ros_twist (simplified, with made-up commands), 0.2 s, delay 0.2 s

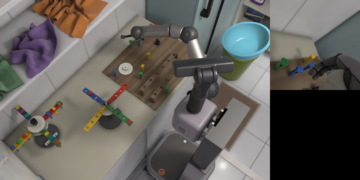R 611 -281 937, 0 0 -100, 51 -86 0, 26, tips 12 20 104, 20 59 105, 6 59 106, -8 34 55. Base. Camera -99 539 2282, 32 -35 -88, -78 -63 -4

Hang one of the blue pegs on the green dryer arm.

twist: {linear: {x: 0.036, y: -0.049, z: -0.081}, angular: {x: 0.00, y: 0.00, z: 0.50}}
gripper: {position: 0.026}
thumb: {thumb_x: 0.000, thumb_y: 0.000, thumb_z: 0.000}
index: {index_x: 0.000, index_y: 0.000, index_z: 0.000}
middle: {middle_x: 0.000, middle_y: 0.000, middle_z: 0.000}
ring: {ring_x: 0.000, ring_y: 0.000, ring_z: 0.000}
cmd_vel: {linear: {x: 0.000, y: 0.000}, angular: {z: 0.00}}
